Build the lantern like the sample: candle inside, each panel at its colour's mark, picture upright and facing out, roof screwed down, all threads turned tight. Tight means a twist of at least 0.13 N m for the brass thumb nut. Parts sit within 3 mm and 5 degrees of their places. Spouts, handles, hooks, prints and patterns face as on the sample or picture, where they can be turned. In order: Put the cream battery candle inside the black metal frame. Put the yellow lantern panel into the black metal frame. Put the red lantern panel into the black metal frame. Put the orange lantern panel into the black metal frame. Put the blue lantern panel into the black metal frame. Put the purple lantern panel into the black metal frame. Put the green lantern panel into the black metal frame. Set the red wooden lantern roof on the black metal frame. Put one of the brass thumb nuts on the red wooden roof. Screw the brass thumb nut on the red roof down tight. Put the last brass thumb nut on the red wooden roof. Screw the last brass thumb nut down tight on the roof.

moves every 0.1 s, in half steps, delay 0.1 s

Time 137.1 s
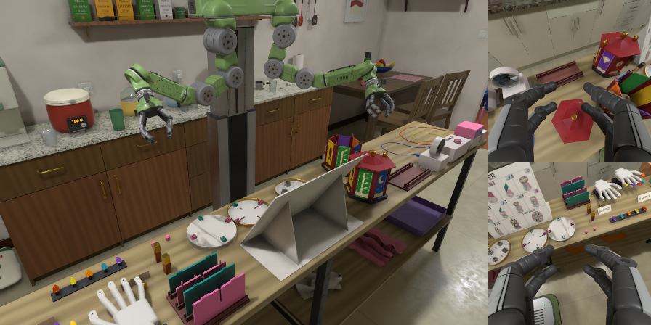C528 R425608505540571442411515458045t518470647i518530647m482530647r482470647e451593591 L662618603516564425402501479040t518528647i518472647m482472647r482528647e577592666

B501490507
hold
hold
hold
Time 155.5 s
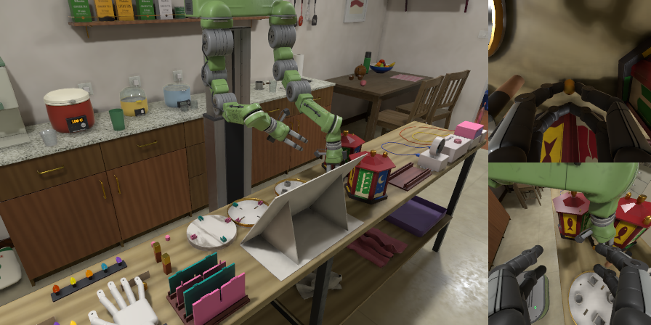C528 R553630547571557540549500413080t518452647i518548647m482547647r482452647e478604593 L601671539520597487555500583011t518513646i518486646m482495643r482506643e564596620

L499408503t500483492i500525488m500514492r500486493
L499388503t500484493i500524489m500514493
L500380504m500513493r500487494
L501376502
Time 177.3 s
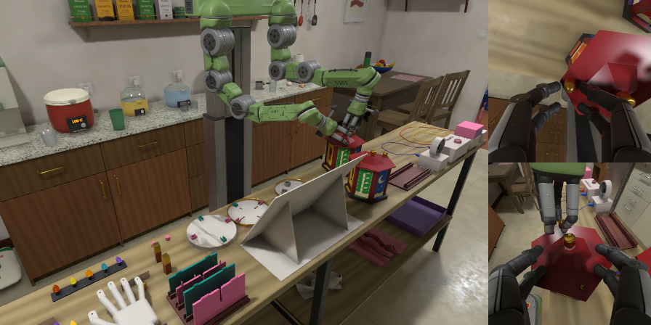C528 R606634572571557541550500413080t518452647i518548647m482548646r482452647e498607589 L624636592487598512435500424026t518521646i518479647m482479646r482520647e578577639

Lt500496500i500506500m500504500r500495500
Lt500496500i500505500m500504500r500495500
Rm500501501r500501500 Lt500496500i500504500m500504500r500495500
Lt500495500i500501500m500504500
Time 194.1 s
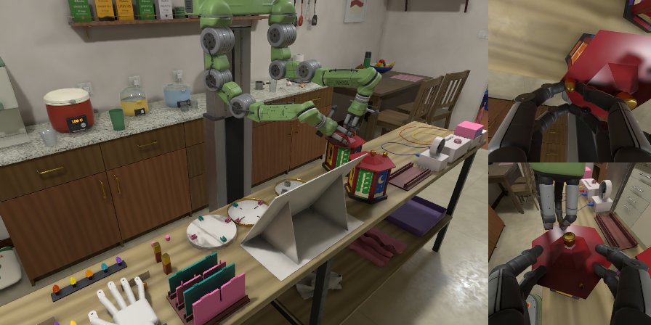C528 R607634572572557541550500413080t518452647i518548647m482548647r482452646e498605590 L625636592487598512434500425011t518514646i518487646m482495642r482505642e578576639

Rr500498500 L506498504499556498500t500479490i500531483m500522488r500478488
L509496505500588500500t500481491i500527486m500519490r500482490
Re502498499 L510496504500608500500t500480490i500529484m500521488r500480488e491536495
Rr500498501 L514498503500616500500t500478489i500532482m500524486r500477486
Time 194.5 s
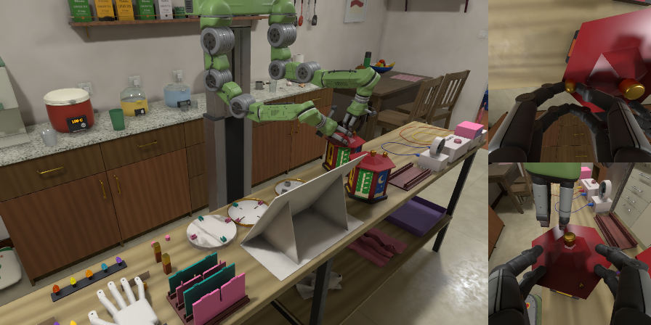C528 R607634572572557541549500413080t518452647i518548647m482548646r482452646e498605590 L627636593494598516406500465011t519514646i518487646m482495643r482505643e577581639

L513498499500616500500t500476488i500535479m500526484r500474484
L512498497500618500500t500475487m500526483r500474483
L510498493499618498500t500476488m500526484r500474484
L509498492499618498500t500477488i500534480m500525485r500475485
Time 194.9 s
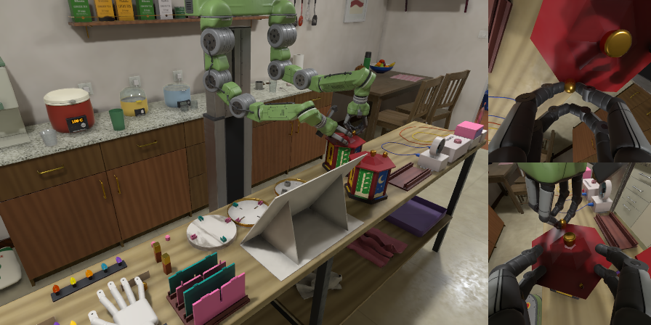C528 R607634572571557541550500413080t518452647i518548647m482548646r482452647e498605590 L630636593506598516407500537011t519513645i518487646m482495643r482505643e575587640

L506498489500616500500
L505498487502616499500t500478489i500533481m500524486r500476486
L501498487500616500500
L498498486500618500500t499479489i500532482m500523486r500477486
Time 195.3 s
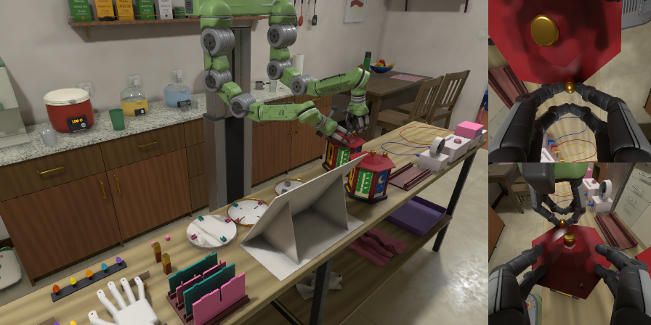C528 R606634572571557541550500413080t518452647i518548647m482548646r482452647e498605590 L633636590518598504476500597011t519513645i518487646m482495643r482505643e572597643

L496498486500618500500m500522486
L493498488502616499500t500479490i500531483m500522487r500478487
L491498489502616499500
L487498490502616499500
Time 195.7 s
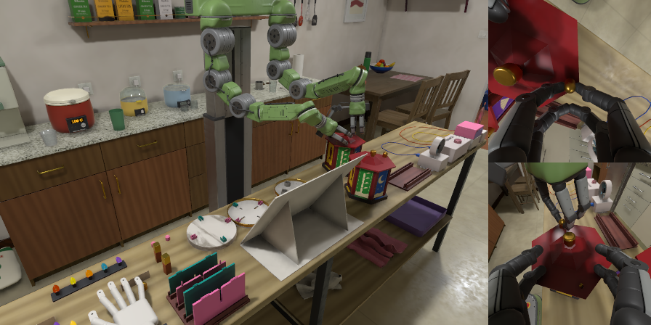C528 R606634572571557541550500413080t518452647i518548647m482548647r482452647e498605589 L632636586515598490556500583011t519513645i518487646m482495643r482505643e572601645

L486498493501616502500
L485498495501616502500
L485498500500618500500t499480491i500530484m500521488r500479488
L484498503500618500500
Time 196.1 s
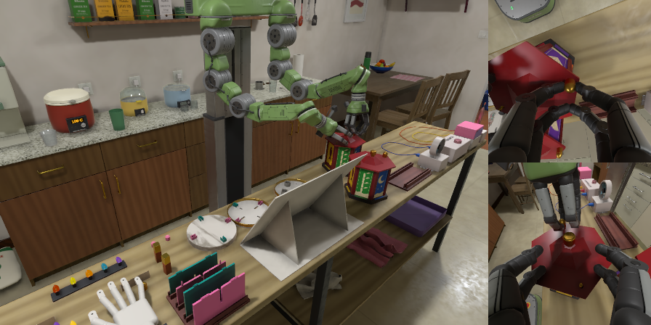C528 R606634572571557541550500413080t518452647i518548647m482548647r482452647e498605590 L629636584502598483599500513011t519513646i518487646m482495643r482505643e575601645

L485498506502616499500t499481490i501529484m500520488r500480488
L488498507501616497500t500482491i501529485m500519489r500481489
Re500504500 L489498509499612498500i501527486m500518490r500482490e514470487
Rm500503501 L491498510500604500500t500483492i501527486
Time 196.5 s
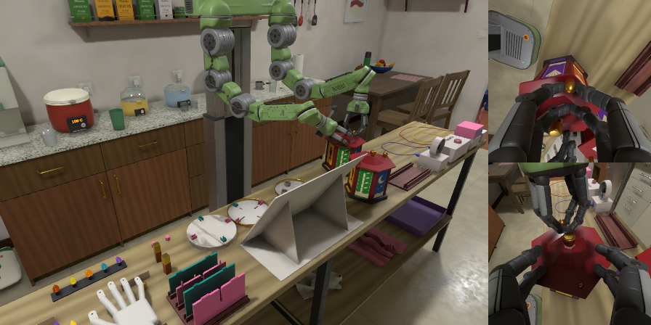C528 R607634572571557541550500413080t518452647i518548647m482548647r482452647e498605590 L626636585490598486582500442011t518513646i518486646m482495643r482505643e578600643

L494498511502590499500
L496498510502574499500
Rm500503500 L497498508500550500500
Rr500500499 L499498503500524500500
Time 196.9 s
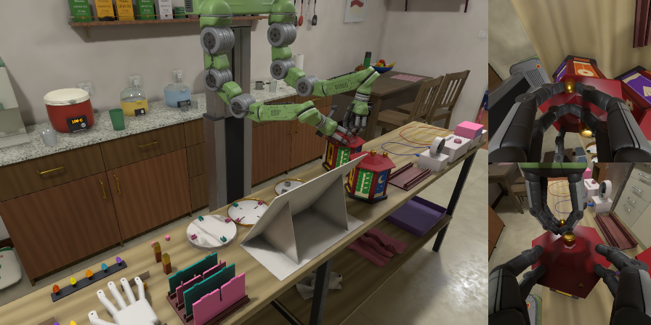C528 R606634572572557541550500413080t518452647i518548647m482548647r482451647e498605590 L624636588483598496525500403011t520513646i518487646m482495643r482505643e580595641

Rr500501500 Li501527486m500517490
Li501527486
Li501527486
Rm500503499 L499498503t499491497i501514495m500509496r500491496
Lt500501500i500501500m500501500r500499500
Rr500501500 L498498501500496500500i500499500m500499500r500501500
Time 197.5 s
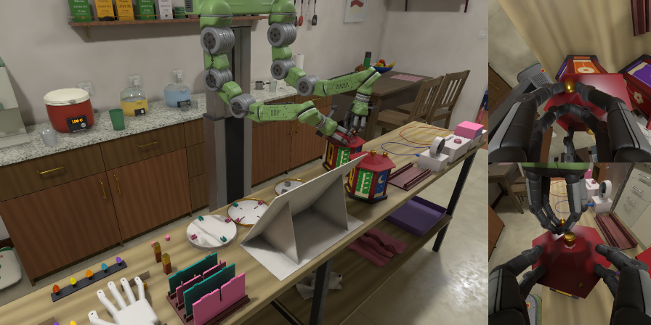C528 R607634572572557541550500413080t518452647i518548647m482548647r482451647e498605590 L624636588483598496519500402011t520514646i518486646m482495643r482505643e580595641

L500498500500490500500t500501500i500499500m500499500r500501500
Rm500502500e500504500 L499500498500476500500t500501499i500498499m500499499r500502499e497490503
Rr500501500 L500500496500454500500t500502499i500498499m500498499
L502498495499450498500t499505500i500494500m500491501r500509501
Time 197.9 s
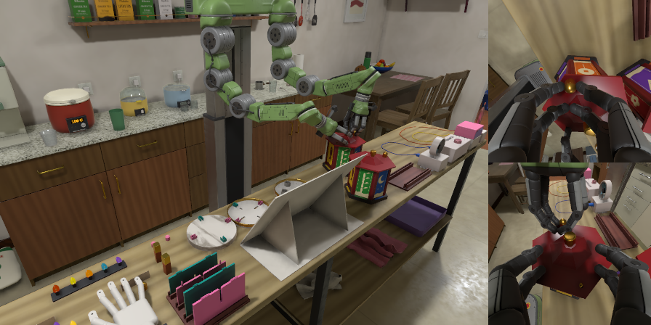C528 R607634572571557541550500413080t518452647i518548647m482549646r482451646e498606590 L624636588483598494532500405017t520517646i518484646m482493644r482508644e579594642

Rr500502501 L503498497499466498500t499506500m500489502r500510502
Rm500501501 L501498497500472500500t499503501m500490503r500510503
L500500496500460500500i500499500m500494502
L502500495500460500500m500496501
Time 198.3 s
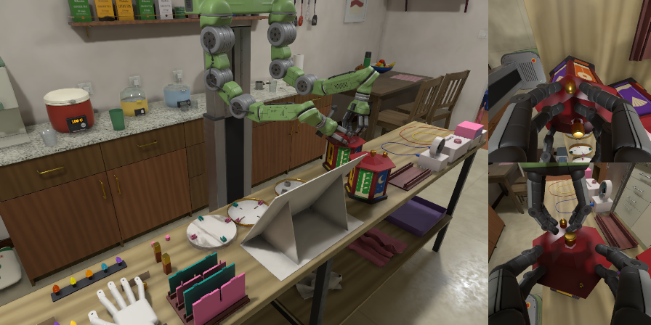C528 R606634572571557541550500413080t518452647i518548647m482549647r482452647e498606589 L625636587486599490557500418027t519522646i518479647m482482646r482518646e578594643

Rm500500501 L501498497500474500500t500499500r500502500
Rm500499500 L500498500500488500500
Lr500501500
L500500500500498500500
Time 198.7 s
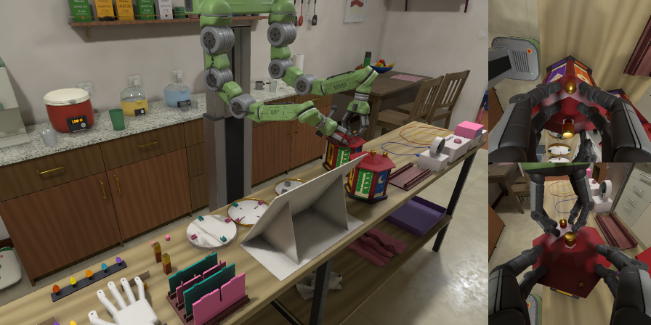C528 R606634572571557541550500413080t518452647i518548647m482549647r482452647e498606590 L626636586488599488570500429026t519521647i518479647m482479646r482520646e578594643

Rr500502500
hold
hold
Lt500495500i500505500m500504500r500496500
Rr500502500
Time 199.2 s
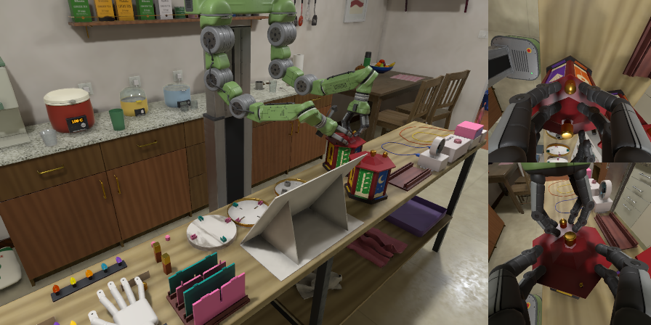C528 R606634572571557541550500413080t518452647i518548647m482549647r482452647e498606590 L626636586488599488571500430024t519520647i518480647m482480646r482520646e578594643

Rm500498500 Lt500495500i500505500m500504500r500496500
Lt500495500i500505500m500504500r500496500
Lt499500500i500505500m500504500r500496500
Rr500502500 Lt500501500i500501500m500504500r500496500
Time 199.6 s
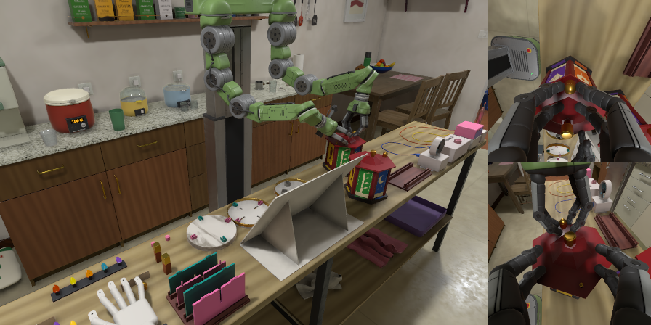C528 R607634572571557541550500413080t518452647i518548647m482549647r482452647e498606590 L626636586488599488571500430015t519516647i518485647m482484646r482516646e578594643

Rm500498500 Li500500499m500504500r500496500
Rm500497500 Lt500498499i500503499m500501500r500499500
Lt500486494i500520491m500516492r500484492
L497498499t500479490i500530485m500525486r500475486
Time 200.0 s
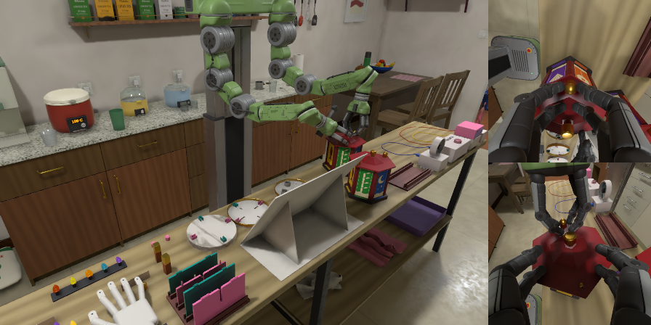C528 R607634572572557541550500413080t518452647i518548647m482549646r482452646e498606590 L626636586488599488571500430015t518516647i518485647m482488646r482512646e578594643

L496498502500518500500t500484493i500524489m500517491r500483491
Rm500496500 L493496503500548500500t500483492i500525487m500515492r500484492
L492496506500572500500t500479490i500529484m500519489r500480489
Re500504500 L492496508500582500500t499482492i500524488m500515492r500485492e510482487
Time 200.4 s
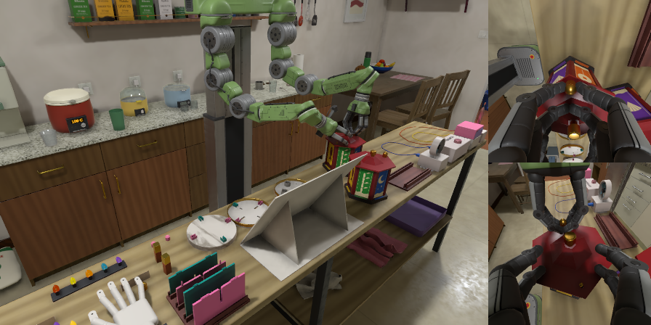C528 R607634572571557541550500413080t518452647i518548647m482549646r482451646e498606590 L625637587485598492547500412011t519514646i518488646m482495643r482505643e579594642

L495496509500566500500t499481492i500527486m500517491r500483491e509484490
Rr500503501 L498496505500534500500t499483492i500525487m500515492r500485492e506492493
Rr500504501 Lt499480490i500529484m500520489r500481489
L498496501499502498500t498477488i500533480m500524486r500477486
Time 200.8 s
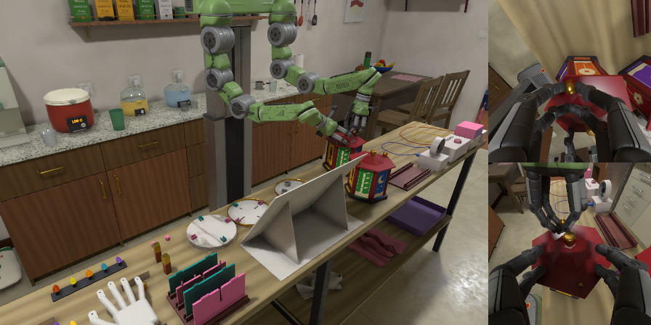C528 R607634572571557541549500413080t518452647i518548647m482548646r482451647e498606590 L625637588483598497519500402011t520514646i518488646m482495643r482505643e580592641

Lt498474486i500537476m500527482r500473482
Lt498471483i501541472m500531479r500469478
Rr500504500 Lt499484493i500523489m500517491r500483491
Rm500497501 Lt501500500i500500501m500500501r500500501
Rr500505500 Lt500501500i500499500m500499500r500501500
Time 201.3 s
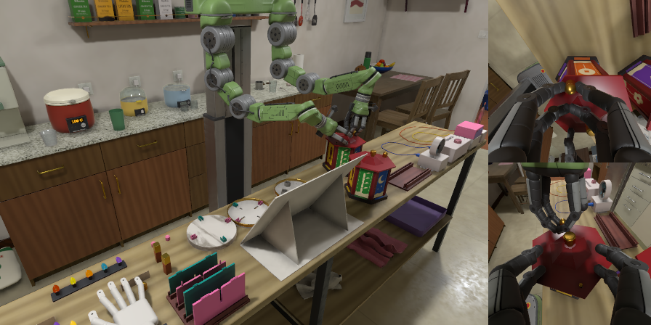C528 R607634572571557541549500413080t518452647i518548647m482548646r482451647e498606590 L625637588483598496519500402011t520514646i518487646m482495643r482505643e580592641

Lt500502500i500499500m500499500r500501500
Lt499502499i500499499m500499499r500501499
Lt500502499i500498499m500498499r500502499
Lt499505500i500494499m500491501r500509501
Rm500496501 Li500494500m500489503r500511503
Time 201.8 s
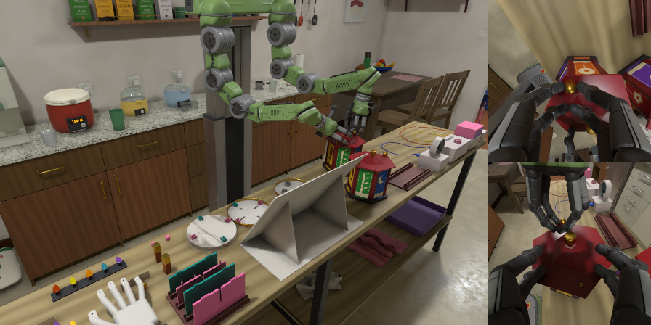C528 R606634572572557541549500413080t518452647i518548647m482548647r482452647e498606590 L625636588483599496519500402017t520518646i518484647m482492643r482508643e580592641

Lt499502501i500496500m500490503r500510503
Rm500496500 Lm500494502r500506502
hold
Rm500496500 Lm500498501
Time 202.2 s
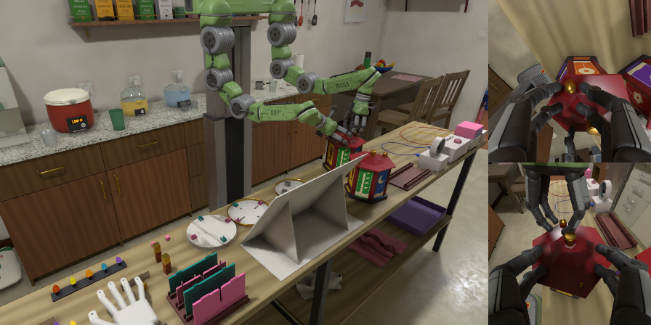C528 R606634572572557541550500413080t518452647i518548647m482548647r482452647e498606590 L625636588483599496519500402026t519521647i518479646m482481646r482519646e580592641

Lr500501500
Lr500501500
hold
R496502502t500505500i500495500m500494500r500507500 L498492501t500505500i500494500m500494500r500506500
R496488502t500511500i500490500m500489500r500512500 L498480501501496502500t500511500i500489500m500489500r500511500
R491466495496500502500t500511500i500489500m500488500r500512500 L498470501502482504500t500515500i500484500m500484500r500516500
R481440482490498502500t500510500i500488500m500488500r500512500 L500464504501460508500t500517500i500482500m500482500r500518500
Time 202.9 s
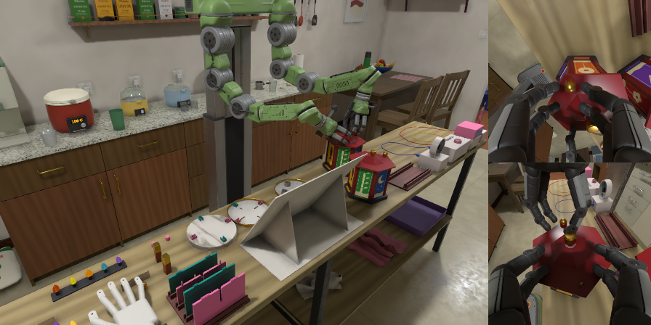C528 R606634572571557541550500413071t518457647i518543647m482543647r482458647e498606590 L625635588483598496520500402036t519526647i518474646m482475647r482525646e580591641

R463442459480498504500t500511500i500488500m500488500r500512500 L499464509501438513500t500517500i500482500m500482500r500518500
R444460435470496506500t500512500i500488500m500488500r500512500 L500468511503422518500i500488500
R430480417463494509500t500505499i500494499m500494499r500506499 L499474509505416522500
R425490406457494512500t500516495i500477493m500477493r500522493 L501478508508414525500
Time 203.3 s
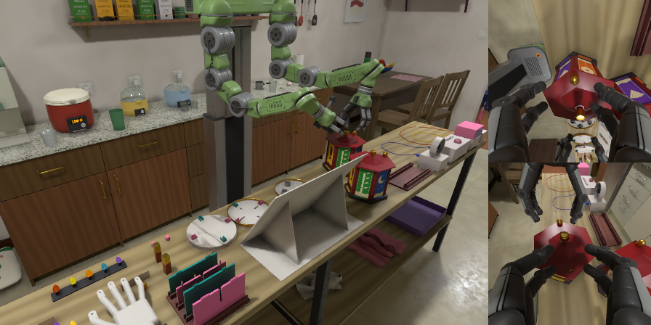C528 R600624563569564534551490415042t518471647i518529647m482529647r482472647e497603588 L625628589477597490557505418076t519546647i518454647m482454647r482545647e581583643

R423494405455492512500t500504500i500496500m500496500r500503500 L503480507512414528500
R422494403456492514500t500511497i500485496m500485496r500514496 L503482507512416529500
R421494405456492514500t500496502i500507503m500507503r500492503 L504484509513416531500
R418494409457492516500m500507502 L502486510514418533500
